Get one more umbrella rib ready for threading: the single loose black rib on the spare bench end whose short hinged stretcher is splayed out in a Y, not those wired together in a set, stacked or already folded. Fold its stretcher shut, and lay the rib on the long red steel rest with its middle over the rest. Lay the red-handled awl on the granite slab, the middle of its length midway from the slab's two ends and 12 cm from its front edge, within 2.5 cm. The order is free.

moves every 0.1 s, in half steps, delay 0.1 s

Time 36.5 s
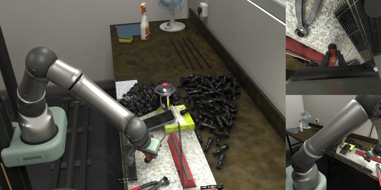C531 R494716485522588541412500547024e413607477

R496534498
R498518498500500500510
R500506498500500500506
R500502500
hold
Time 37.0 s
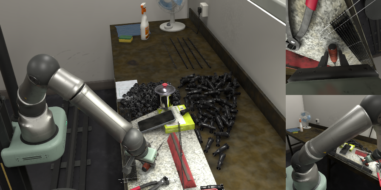C531 R493725485522588541411500546029e415611474

R500500500
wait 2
R500488500500500500514
R500474500500500500522
R500456498
R497440494500500500503
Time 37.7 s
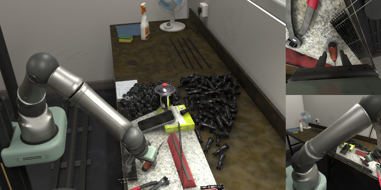C531 R492721485522588541411500546052e413608476

R495422489
R492414485
R492426485
R492448487
R497474494
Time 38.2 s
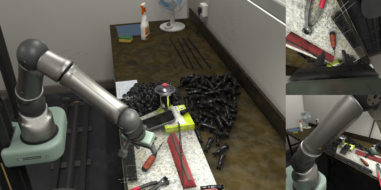C531 R491700481522588541411501547055e405600483

R500492498
hold
R500500500
hold
hold
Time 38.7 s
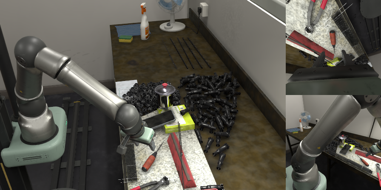C531 R490698481522588541411500546055e405599483

hold
hold
hold
hold
hold
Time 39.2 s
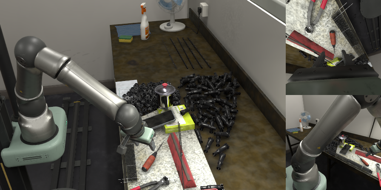C531 R490698481522588541411500546055e405599483

done
